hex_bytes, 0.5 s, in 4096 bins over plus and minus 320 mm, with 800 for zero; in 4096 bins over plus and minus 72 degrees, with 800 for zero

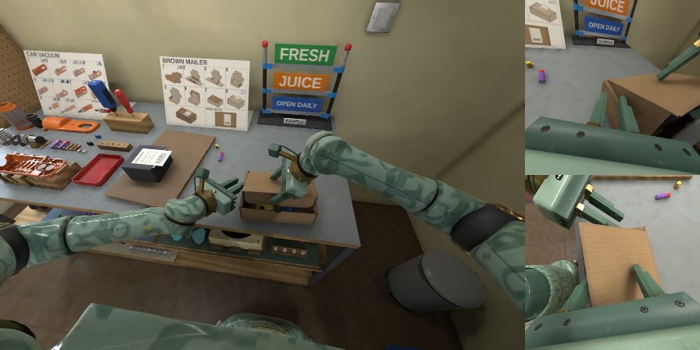R 33 441 317, -48 86 17, 9 -15 98, 70. L -78 468 357, 56 37 75, 80 0 -60, 20. Base. Head 8 50. Camera 1336, 0 77 64, 100 0 0

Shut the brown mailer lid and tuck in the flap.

7EF7C381D81780781057F800800800800800800D14800800800800800
